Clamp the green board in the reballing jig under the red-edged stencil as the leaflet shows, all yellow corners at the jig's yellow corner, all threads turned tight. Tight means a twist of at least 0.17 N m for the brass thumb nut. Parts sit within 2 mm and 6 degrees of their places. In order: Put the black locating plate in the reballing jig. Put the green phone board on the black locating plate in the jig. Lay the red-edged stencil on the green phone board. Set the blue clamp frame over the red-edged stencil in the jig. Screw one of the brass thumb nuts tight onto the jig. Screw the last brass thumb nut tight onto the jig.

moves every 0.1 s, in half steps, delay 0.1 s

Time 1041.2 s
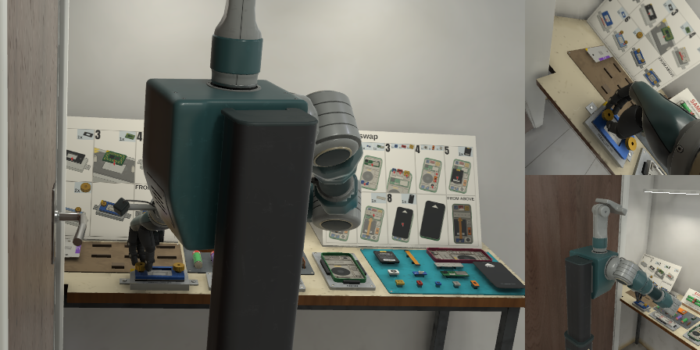C517 R450679665498600503451496587020t508528624i524564626m505560624r490543555l478542551e547630640

R496474494t506489500i500511500m501515501r500499504l500499504
R500464496500496498500t505484500i500515499m501520501r500498507l501498506e502480514
R504454496506486496500t504485500i500515499m501518501r500499505l500500504e510470518
R512446494512474496500i500510500r500500502l500500502e524464517
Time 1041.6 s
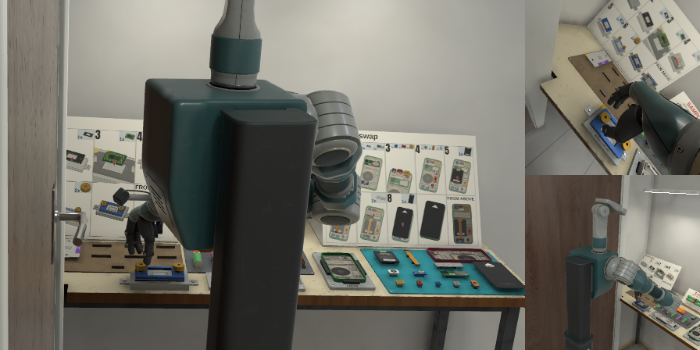C517 R450672664499600505447495585052t514513624i524580625m506580625r490541562l478540556e547626643

R522442488518458496500t501496501r500500502l500500502
R530442485524444495500
R538444483528440497500r500500502
R540448483528442501500r500500502l501500501
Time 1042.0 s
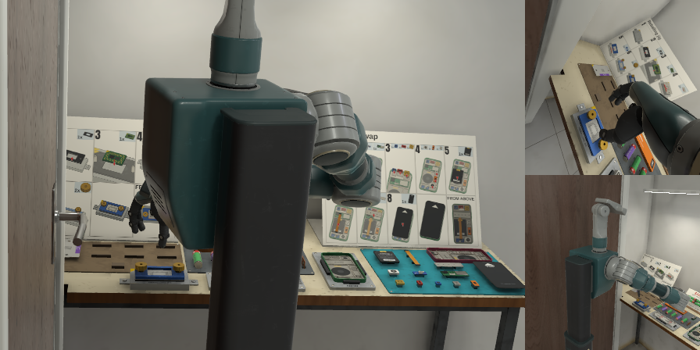C517 R456659663497598522420485558061t515509625i524585625m506584625r490541564l478540558e561617645

R534456485522452503500l501500501
R524464489514464504500
R512474494508480502500r500499501l500499501
R504482496
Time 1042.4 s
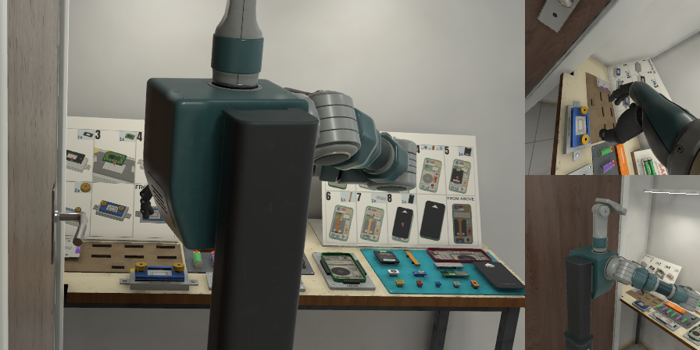C517 R462651661488594532408477532061t515509625i524585625m506584625r490541565l479540559e573608643

R500490496500498500500
hold
R500498498
hold
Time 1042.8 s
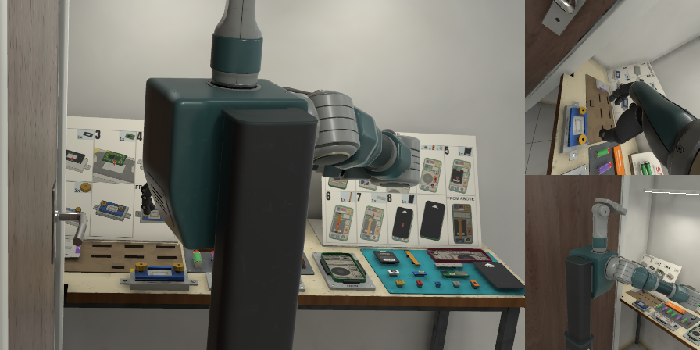C517 R462650661487594532408477531061t515509625i524585625m506584625r490540566l478539559e573607643

hold
hold
hold
hold
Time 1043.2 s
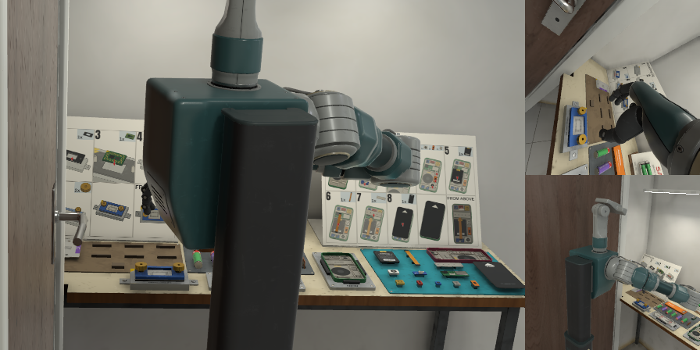C517 R462650661487594532408477531061t515509625i524585625m506584625r490540566l478539559e573607643

hold
hold
hold
hold
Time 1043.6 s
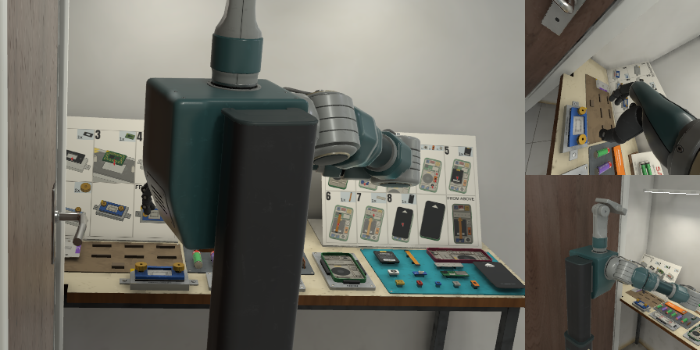C517 R462650661487594532408477531061t515509625i524585625m506584625r490540566l478539559e573607643

done
